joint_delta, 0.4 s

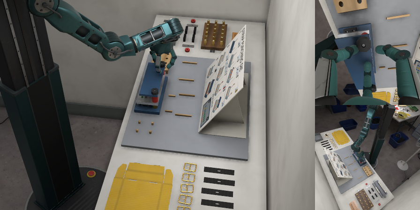R joints -63 34 65 40 -109 82, 225 439 129, -1 0 -100, 99 -14 -1, 43, tips 0 -31 153, 25 15 153, -25 14 152. Torso joints 842. Base. Camera 1226 -784 1358, -47 56 -68, 77 63 -2

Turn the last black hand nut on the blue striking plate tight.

R485547416495540486501t500501500i500500500m500500500 B500500501
